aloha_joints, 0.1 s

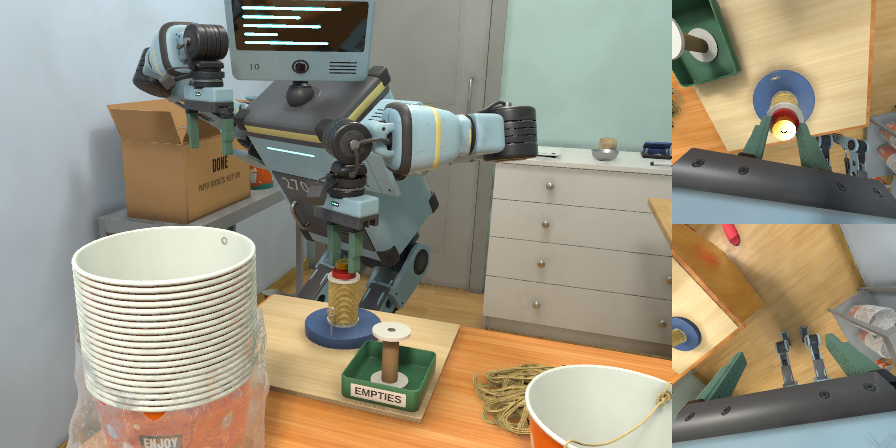R joints 153 8 -83 87 118 -101 84, 431 29 294, 0 0 -100, 0 -100 0, 110. L joints 1 106 39 113 104 -88 -151, 440 428 140, 0 0 -100, -5 -100 0, 37. Torso joints 295. Base. Camera 1157 1096 485, -69 -67 -27, -70 72 2
[0.011, 1.855, 0.673, 1.964, 1.815, -1.541, -2.636, 0.34, 2.664, 0.132, -1.457, 1.524, 2.064, -1.755, 1.467, 1.00, 0.295, 0.000, 0.000, 0.000]

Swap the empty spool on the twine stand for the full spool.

[0.021, 1.848, 0.669, 1.968, 1.813, -1.539, -2.185, 0.34, 2.666, 0.131, -1.456, 1.522, 2.065, -1.757, 1.467, 1.00, 0.294, 0.000, 0.000, 0.000]
